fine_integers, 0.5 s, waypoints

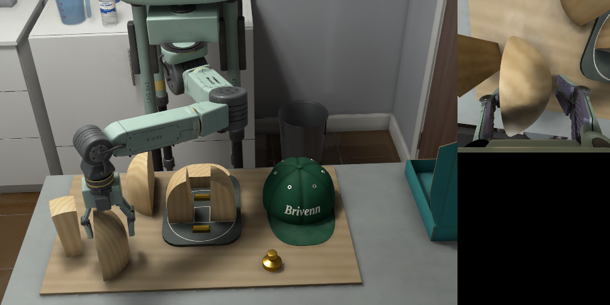R 768 -166 892, 0 0 -100, -18 98 0, 84. Base. Camera 1820 138 1898, -80 -1 -60, 1 100 -4
76767,-16585,89229,-2770,31276,-48,8360,0,0,0

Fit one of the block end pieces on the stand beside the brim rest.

76776,-16587,89256,-2880,31276,15,3362,-5,40,0
